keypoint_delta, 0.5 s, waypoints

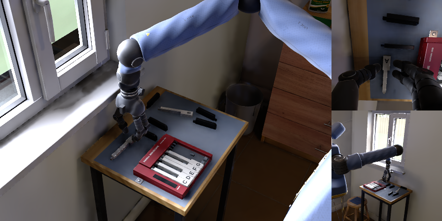R -107 1048 1104, 0 100 -1, 83 0 -55, 30, tips 0 -27 177, 15 26 178, -15 26 179. Base. Camera 1098, 1 65 76, 100 -2 0

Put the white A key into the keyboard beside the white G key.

R500530500495499505502500500t500500500i500501500m500500500 B500500500
